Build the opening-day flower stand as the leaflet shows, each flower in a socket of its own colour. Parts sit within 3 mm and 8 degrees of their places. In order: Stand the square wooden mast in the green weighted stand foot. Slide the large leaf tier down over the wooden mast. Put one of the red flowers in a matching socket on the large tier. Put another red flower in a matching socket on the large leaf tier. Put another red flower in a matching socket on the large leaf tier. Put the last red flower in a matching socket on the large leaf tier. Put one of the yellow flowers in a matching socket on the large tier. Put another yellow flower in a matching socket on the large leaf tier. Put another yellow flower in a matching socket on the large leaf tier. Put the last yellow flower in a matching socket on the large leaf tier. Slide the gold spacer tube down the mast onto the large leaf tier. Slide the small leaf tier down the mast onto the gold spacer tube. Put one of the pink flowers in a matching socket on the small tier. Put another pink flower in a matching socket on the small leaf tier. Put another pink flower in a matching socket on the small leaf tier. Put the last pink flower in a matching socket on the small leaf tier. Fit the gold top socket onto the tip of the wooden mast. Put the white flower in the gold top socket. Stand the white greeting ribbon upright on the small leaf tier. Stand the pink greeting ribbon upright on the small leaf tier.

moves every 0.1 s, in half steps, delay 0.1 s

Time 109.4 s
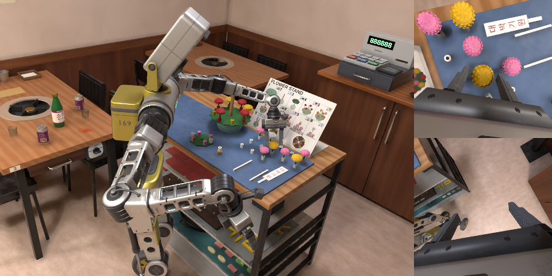C530 R540693456538591519546500411110e452666453 L601729645510591459403500477062e525666679

L500514500
hold
hold
L500500502500500500479
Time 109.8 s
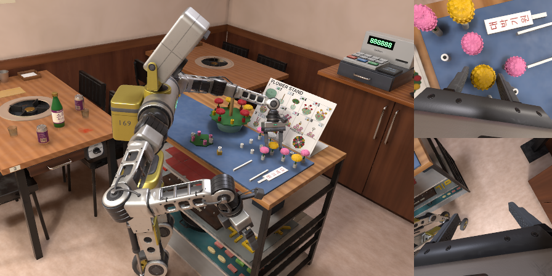C530 R540693456538591519546500411110e452666453 L601732645510591459403500478062e525668678

hold
hold
hold
L500498498500500500490
L500490498500500500490
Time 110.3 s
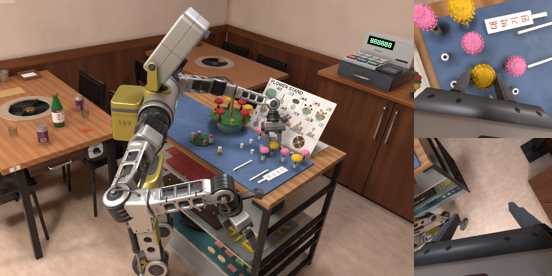C530 R540693456538591519546500411110e452666453 L601732645510591459403500478048e525668678

L500480500
L500468500
L498458502
L492444508500502500500
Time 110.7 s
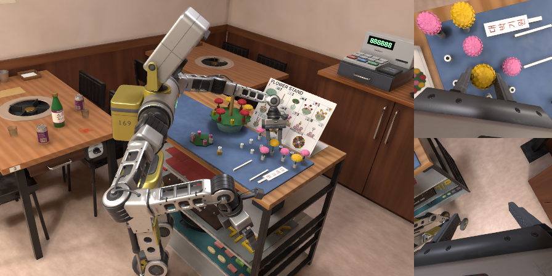C530 R540693456538591519546500411110e452666453 L601727645510591459403500477048e525667679

L481434516500504500500
L458438534500508500500e466468549
L439448550500510500500e450470560
L428460561498512502500
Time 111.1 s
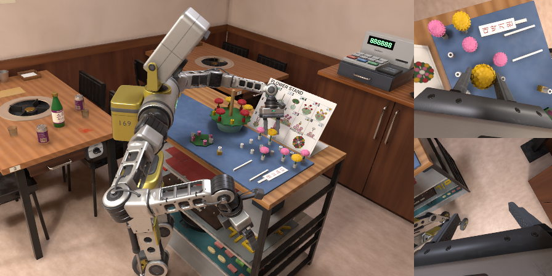C530 R540693456538591519546500411110e452666453 L595714650509591459402501481048e521661686

L423466566498514502500
L421470567500516502500
L421470567500516500500
L423470566498516500500
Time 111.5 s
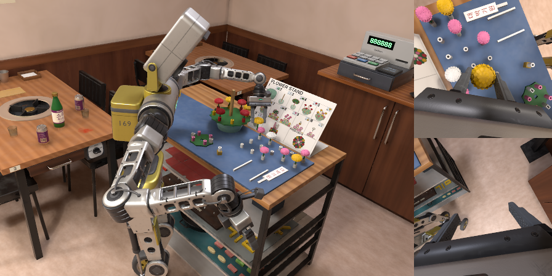C530 R540693456538591519546500411110e452666453 L578706664504591458400501491048e507657698

L423470566498514502500
L423468566500514502500
L423468566500514500500
L423468566500514500500
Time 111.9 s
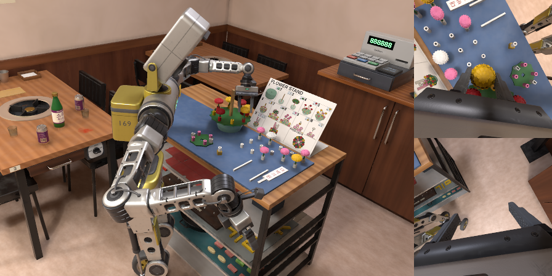C530 R540693456538591519546500411110e452666453 L562700678500591458400500502048e492653706

L423470566500514502500
L423470566500516502500
L423470566500516500500
L423474566500514500500
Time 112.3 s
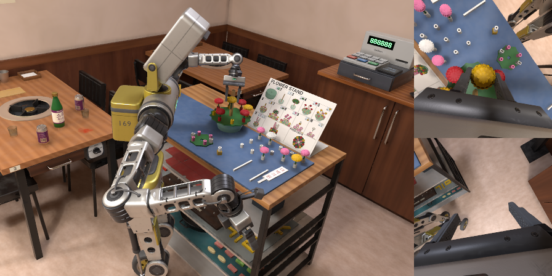C530 R540693456538591519546500411110e452666453 L545693692495591458401500513048e478649709

L423484566500514502500
L433510558500512502500
L447538547500510502500
L466558530
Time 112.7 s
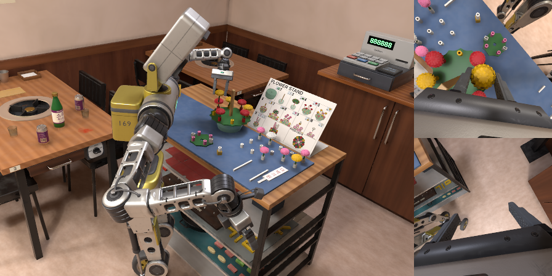C530 R540693456538591519546500411110e452666453 L530692705491591459402500522048e466646710

L483562516500502500500
L495548505
L498530502
L500514500
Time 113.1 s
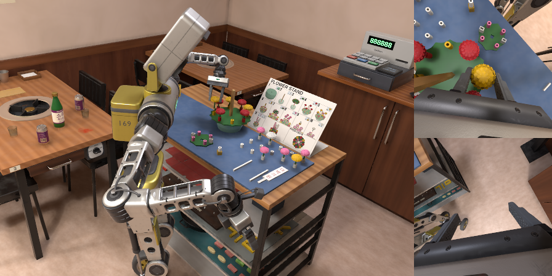C530 R540693456538591519546500411110e452666453 L526704708490590459403500524048e464645710

hold
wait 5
L500502500
L502504500500500498500
L502504500
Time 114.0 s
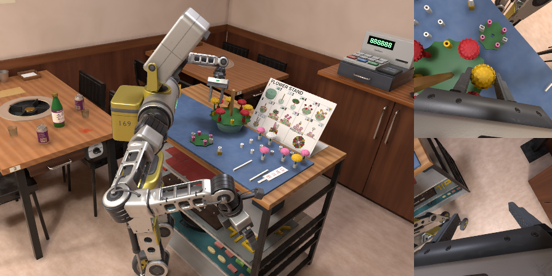C530 R540693456538591519546500411110e452666453 L526705708490591459403500523048e464645710

L500504500500500498500
L500504500
L500504500500500498500
L500506500
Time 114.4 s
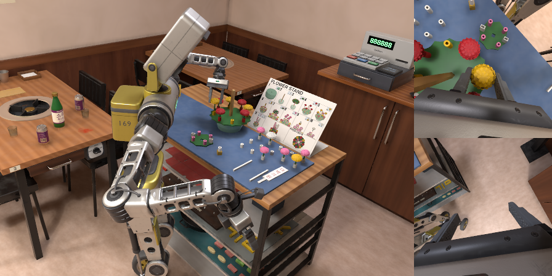C530 R540693456538591519546500411110e452666453 L527706708491591459403501523048e463645710

L500508500
L500510500
L500514500
L500518500
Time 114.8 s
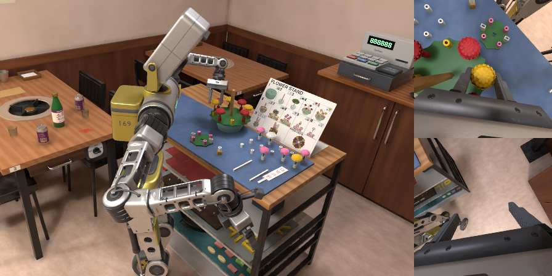C530 R540693456538591519546500411110e452666453 L527707708492591459403502523048e463645710

L500522500
L500520500
L500516500
L500510500
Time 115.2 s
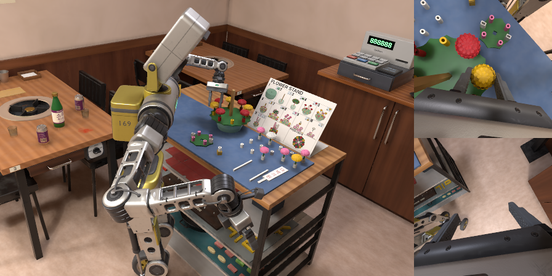C530 R540693456538591519546500411110e452666453 L527711708492591458403502523048e464646710

hold
hold
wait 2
L500500500500502500510
hold
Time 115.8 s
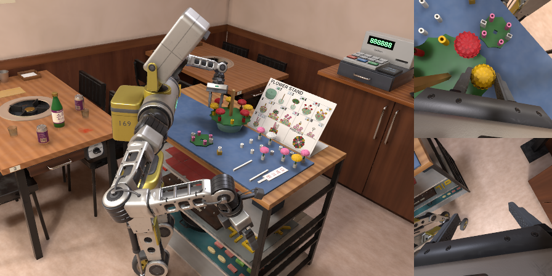C530 R540693456538591519546500411110e452666453 L527713708492591459403502524048e464646710

L500500500500500500500
hold
L500494500
L500486500
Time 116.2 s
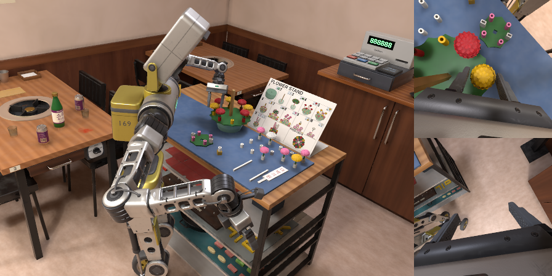C530 R540693456538591519546500411110e452666453 L527713708492591459403502524058e464646710

L500468500e492504502
L502446500
L507426494500496500504
L515416484500492500500
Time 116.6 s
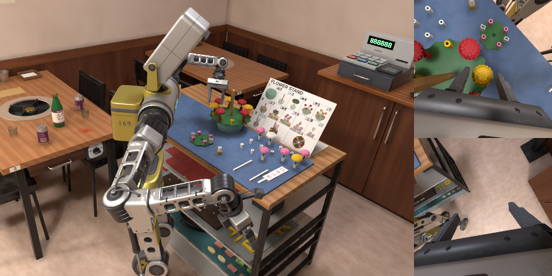C530 R540693456538591519546500411110e452666453 L527704708492591459403502524061e463646710

L532426470500484500500
L551452454500476500500
L565480441498468500500
L572504435498464500500
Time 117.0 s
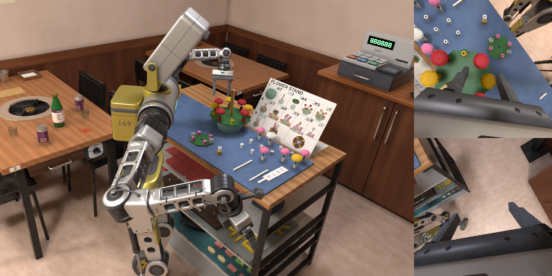C530 R540693456538591519546500411110e452666453 L535691701498591458400502510062e465646710

L574518435498462500500
L574522435500462500500
L574522435500464500500
L574520435500464500500
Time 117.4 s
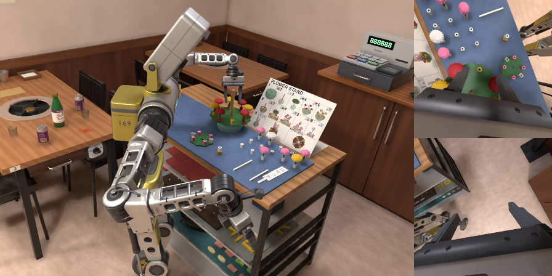C530 R540693456538591519546500411110e452666453 L551694687509591459402502482062e472648710

L572522435500462500500
L572522435500462500500
L572522437498462500500
L574520436498462498500e560508485
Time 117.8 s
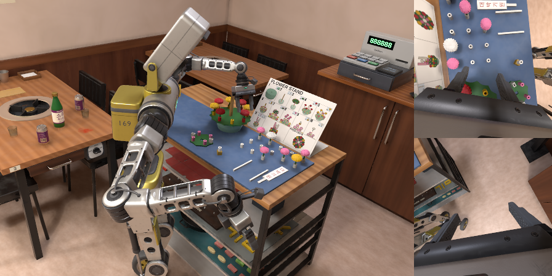C530 R540693456538591519546500411110e452666453 L566699673519591463410501456062e483651708

L572520437500462498500e559506481
L572520437500462500500e568514473
L572522437500462500500e569518468
L572522437500462500500e571516462
